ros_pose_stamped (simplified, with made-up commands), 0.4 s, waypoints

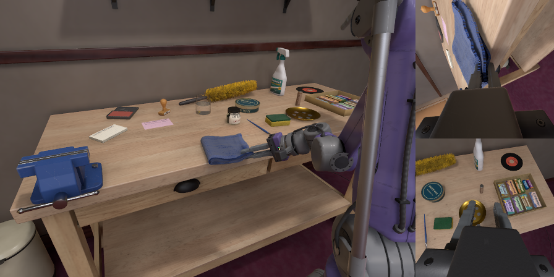R 412 -426 1282, 62 -33 -71, -47 -88 0, 32. L 379 68 895, 77 39 -50, -45 -23 -87, 9. Camera -99 538 1307, 74 -48 -47, -54 -84 1
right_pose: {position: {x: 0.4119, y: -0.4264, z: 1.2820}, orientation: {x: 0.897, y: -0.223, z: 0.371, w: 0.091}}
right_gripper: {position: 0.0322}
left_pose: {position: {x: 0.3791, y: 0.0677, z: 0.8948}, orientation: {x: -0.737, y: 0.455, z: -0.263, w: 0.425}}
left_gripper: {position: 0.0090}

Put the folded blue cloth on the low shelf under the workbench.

right_pose: {position: {x: 0.4120, y: -0.4264, z: 1.2819}, orientation: {x: 0.897, y: -0.223, z: 0.371, w: 0.091}}
left_pose: {position: {x: 0.3881, y: 0.0937, z: 1.0062}, orientation: {x: -0.771, y: 0.498, z: -0.214, w: 0.335}}
left_gripper: {position: 0.0041}
